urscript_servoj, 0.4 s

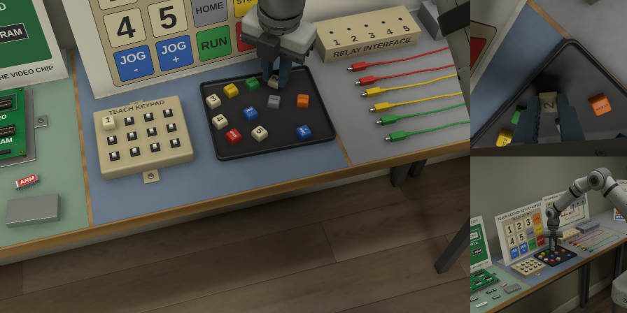R joints -2 47 89 0 44 51, 664 20 29, 0 0 -100, -76 -65 0, 19. Torso joints 432. Camera 89 281 685, 55 -17 -82, -33 -94 -2
servoj([-0.0338, 0.8135, 1.5519, -0.0016, 0.7725, 0.8933])
rq_move(212)
set_torso([0.432])

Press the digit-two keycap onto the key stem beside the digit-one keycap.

servoj([-0.1044, 0.7630, 1.5403, -0.0030, 0.8345, 1.1111])
rq_move(255)
